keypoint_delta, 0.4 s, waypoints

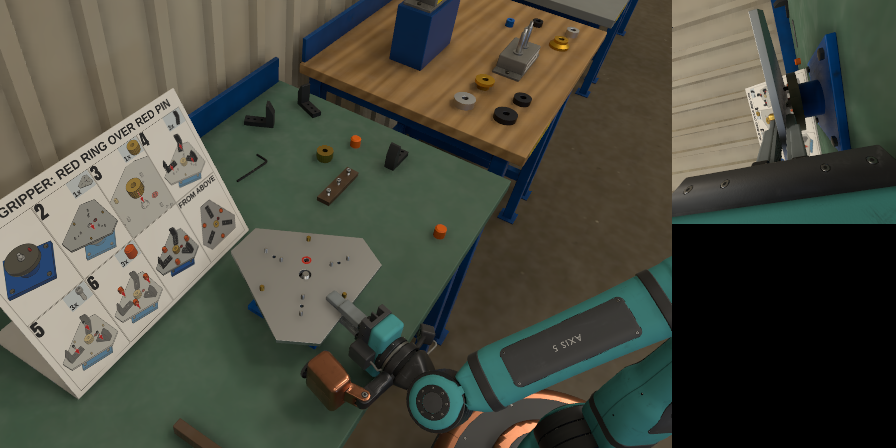R 61 758 557, -69 -1 72, -1 100 1, 8. Base. Camera 832, 6 72 69, 100 -8 0

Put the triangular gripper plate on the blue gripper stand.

R500512501500502499499486499 B500500500
